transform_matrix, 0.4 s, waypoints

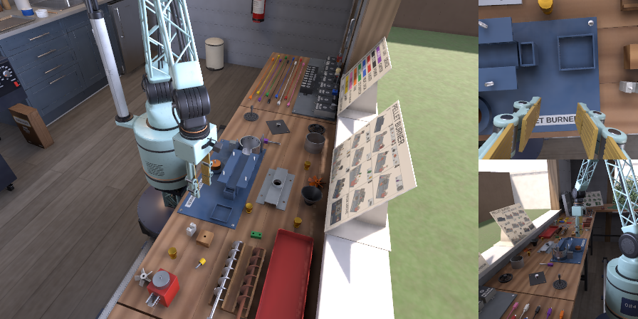R -391 -377 88, 3 -1 -100, -98 20 -3, 57. Base. Camera -1009 -691 823, 72 20 -66, 30 -95 3
matrix: -0.204 -0.979 0.028 -0.391 -0.979 0.204 -0.006 -0.377 0.000 -0.029 -1.000 0.088; gripper: 0.057
base: 0.000 0.000 0.000

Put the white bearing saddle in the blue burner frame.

matrix: -0.165 -0.986 -0.001 -0.524 -0.986 0.165 -0.004 -0.388 0.005 0.001 -1.000 0.074
